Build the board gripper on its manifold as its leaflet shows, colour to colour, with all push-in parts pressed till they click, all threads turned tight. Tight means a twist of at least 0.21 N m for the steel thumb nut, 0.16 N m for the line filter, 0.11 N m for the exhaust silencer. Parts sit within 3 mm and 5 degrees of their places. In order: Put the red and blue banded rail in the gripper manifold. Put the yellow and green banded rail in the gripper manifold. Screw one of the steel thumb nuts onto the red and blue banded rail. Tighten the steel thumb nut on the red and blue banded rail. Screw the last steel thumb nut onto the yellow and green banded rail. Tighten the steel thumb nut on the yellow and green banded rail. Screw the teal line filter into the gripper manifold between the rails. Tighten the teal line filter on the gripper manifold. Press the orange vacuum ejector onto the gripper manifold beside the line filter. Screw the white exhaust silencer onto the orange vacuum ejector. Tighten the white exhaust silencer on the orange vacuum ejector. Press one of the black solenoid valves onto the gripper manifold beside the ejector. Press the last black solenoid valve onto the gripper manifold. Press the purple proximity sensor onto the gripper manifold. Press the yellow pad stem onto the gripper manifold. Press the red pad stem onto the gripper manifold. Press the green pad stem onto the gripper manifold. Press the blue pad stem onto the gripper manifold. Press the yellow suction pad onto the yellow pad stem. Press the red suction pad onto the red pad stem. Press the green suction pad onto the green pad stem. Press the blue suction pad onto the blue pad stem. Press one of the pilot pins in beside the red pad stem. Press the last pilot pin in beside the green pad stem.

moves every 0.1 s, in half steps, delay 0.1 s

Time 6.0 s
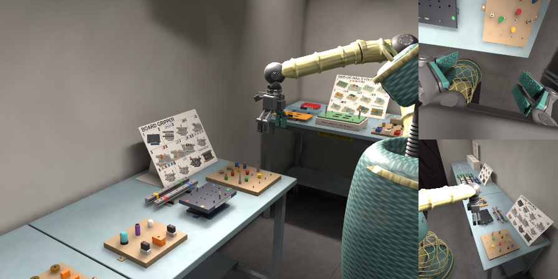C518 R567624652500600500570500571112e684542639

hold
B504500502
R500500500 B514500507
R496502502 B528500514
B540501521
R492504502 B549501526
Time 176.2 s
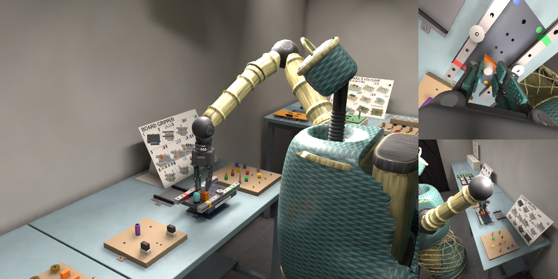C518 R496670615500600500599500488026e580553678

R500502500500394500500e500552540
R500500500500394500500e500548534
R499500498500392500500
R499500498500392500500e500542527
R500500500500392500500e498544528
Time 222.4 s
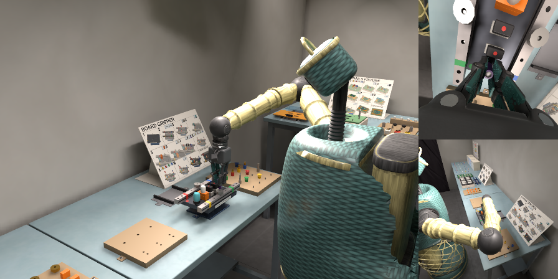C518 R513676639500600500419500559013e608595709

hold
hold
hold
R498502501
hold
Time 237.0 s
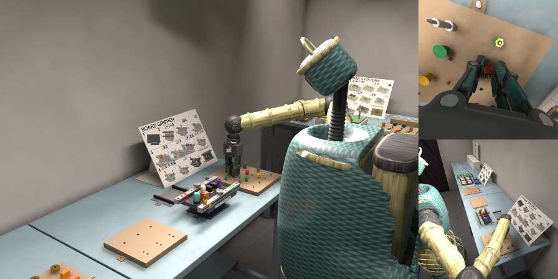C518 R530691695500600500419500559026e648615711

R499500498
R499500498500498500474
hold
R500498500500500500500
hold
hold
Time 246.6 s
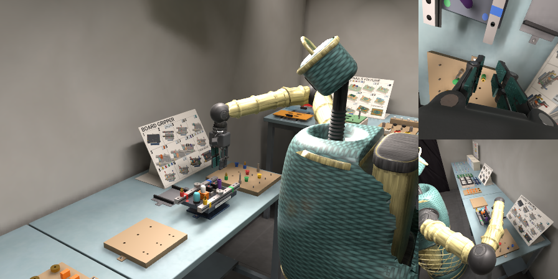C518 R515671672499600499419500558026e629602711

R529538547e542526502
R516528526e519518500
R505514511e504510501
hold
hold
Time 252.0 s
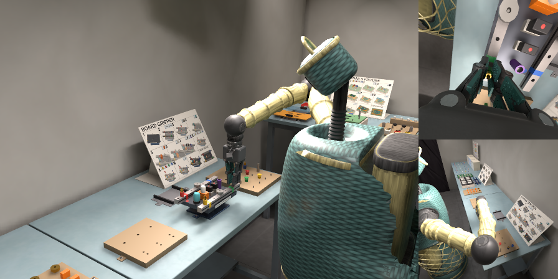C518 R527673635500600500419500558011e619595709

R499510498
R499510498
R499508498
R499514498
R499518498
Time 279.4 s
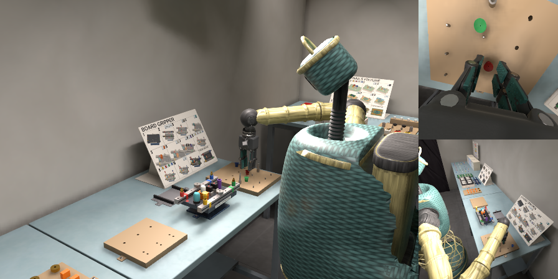C518 R548683699500600500419500559030e669620706

hold
R497510499
R497520499
R499524498
R499520498
R499512498
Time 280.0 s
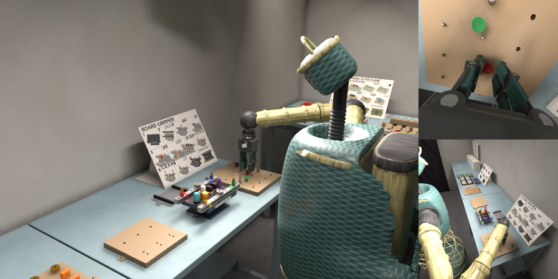C518 R548687699500600500419500559030e668620706

hold
hold
R500498500500500500470
hold
hold
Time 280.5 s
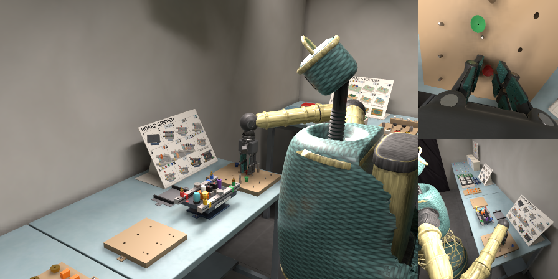C518 R548689699500600500419500559026e668620706

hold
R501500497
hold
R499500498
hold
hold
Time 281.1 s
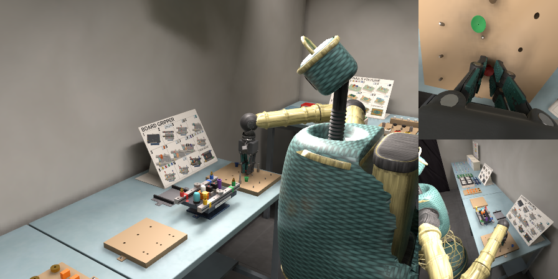C518 R548689699500600500419500559017e668621706

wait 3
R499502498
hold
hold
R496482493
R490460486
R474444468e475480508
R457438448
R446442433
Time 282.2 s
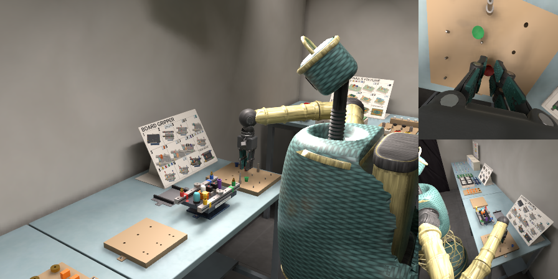C518 R545681696499600500419500559017e665618707

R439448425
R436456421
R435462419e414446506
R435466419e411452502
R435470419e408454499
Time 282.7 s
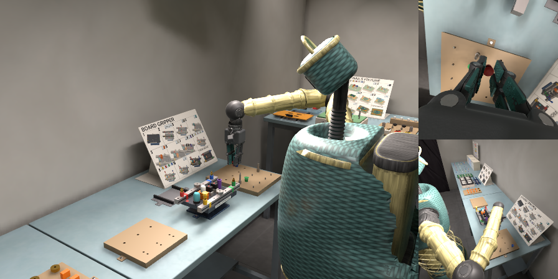C518 R529668676500600500419500559018e644603710

R432472416e402452495
R432476416e402452488
R430478417e401454485
R432480416e400460481
R432482416e398462475
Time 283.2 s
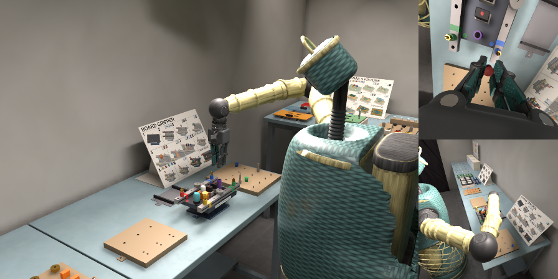C518 R511661653500600500419500559017e617590708

R430484417e399464471
R430488415e400468466
R430490417e400472462
R432494416e402476459
R432498416e402480455
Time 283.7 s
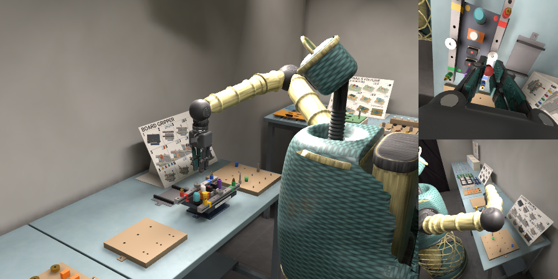C518 R492657630501600500419500558017e588580699

R433508420e406488454
R441518430e418498458
R461528455e444506473
R483530480e472512492
R496518495
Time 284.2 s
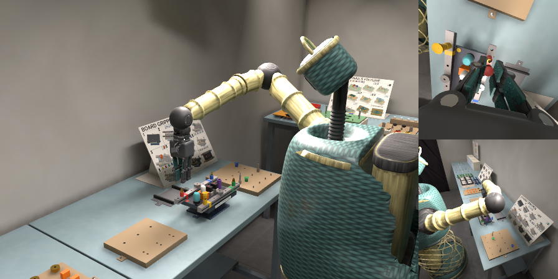C518 R476660611501600500419500558017e565577688

R500506500
hold
hold
hold
hold
hold
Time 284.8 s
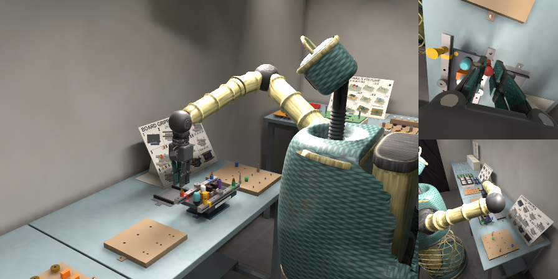C518 R475663610500600500419500559017e564578688

R501500502
hold
hold
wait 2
R501502497
R502506499
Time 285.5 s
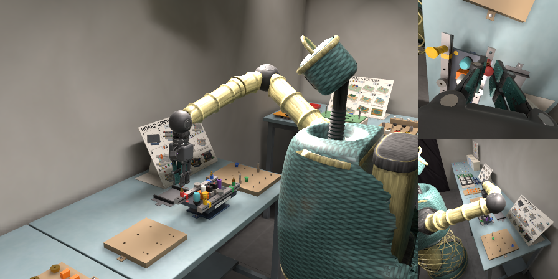C518 R476663611500600500419500559017e564578688

R500510500
R500510500
R499510498
R499510498
R500512500
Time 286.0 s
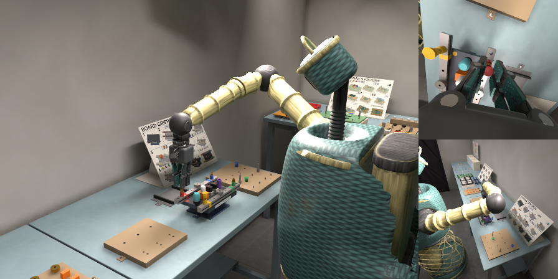C518 R476665610500600500419500559017e564579688

R500510500
R500514500
R500518500
R500522500
R500526500e493516504
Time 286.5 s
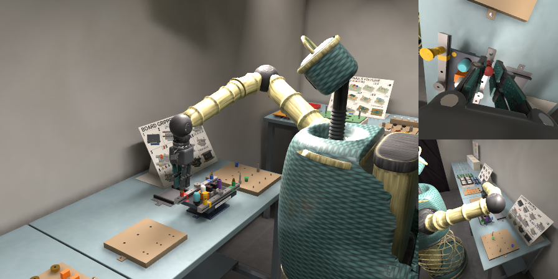C518 R476666610500600500419500559017e563579688

R498500501
R500500500
hold
hold
hold
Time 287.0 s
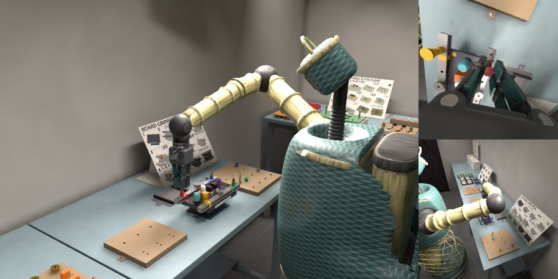C518 R476666610500600500419500559017e563579688

hold
R500498500
R500496500
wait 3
R500498500503500501513
hold
R499500498500500500500
hold
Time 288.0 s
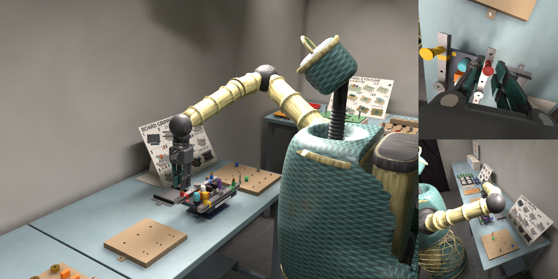C518 R476666611500600500419500559031e563579688

R500500500
hold
hold
hold
hold
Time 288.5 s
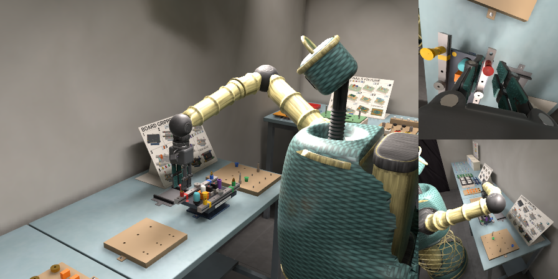C518 R476666611500600500419500559030e563579688

R506484505
R517470516
R538466536
R559470557e581498538
R570478570e596508546
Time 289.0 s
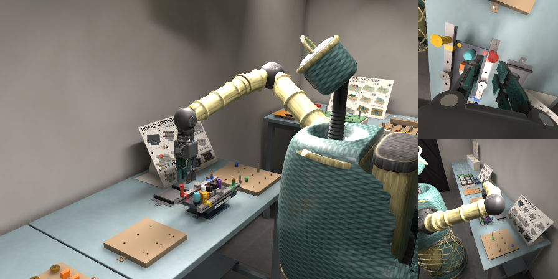C518 R482660616500600500419500559030e570576690

R576486575e604514545
R576492575e605518541
R575496575e605522537
R575500575e607528534
R577502575e609532529
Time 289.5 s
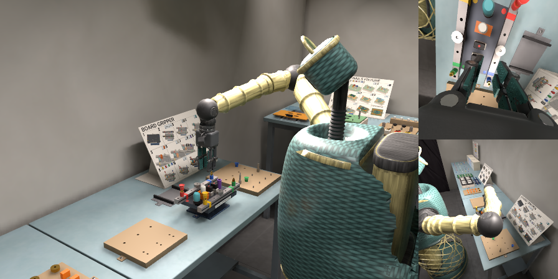C518 R502657637499600499419500559030e599581702

R575506575e608536525
R576510577e609542521
R575514575e608548517
R575518575e606552511
R575524573e604556506
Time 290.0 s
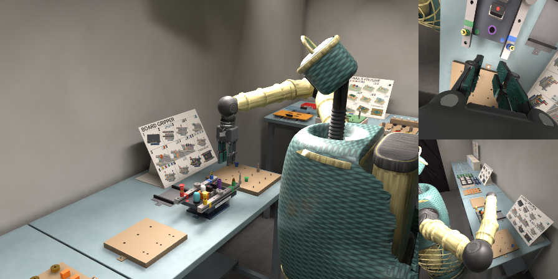C518 R523660658499600499419500559030e629592708

R572530572e599560501
R569542569
R564552564
R551568551
R533576534
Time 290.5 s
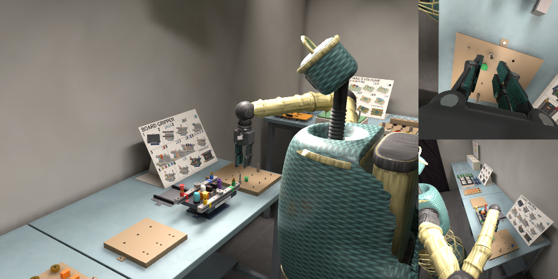C518 R542671676499600499419500559030e657609708

R515566516
R506546505
R501522497
R499508498
hold
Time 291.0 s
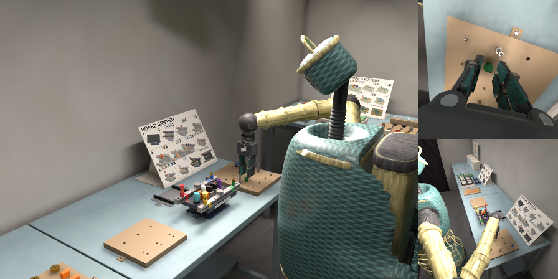C518 R545684680500600500419500559030e662615708

hold
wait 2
R499498498
R499498496
hold
hold
